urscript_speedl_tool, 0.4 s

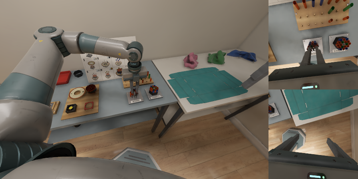R 499 247 226, 0 100 0, 98 0 -19, 128. L 0 447 379, 0 100 0, 97 0 23, 20. Base. Head 11 49. Camera 512, 0 75 66, 100 0 0

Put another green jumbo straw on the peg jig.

speedl(in_tool([0.000, 0.000, 0.000, 0.00, 0.00, 0.00]), a=5) # right
rq_move(0) # right
speedl(in_tool([0.061, 0.040, -0.043, 0.00, 0.00, 0.00]), a=5) # left
rq_move(215) # left
set_base([0.000, 0.000, 0.000])
set_head([0.00, 0.00])
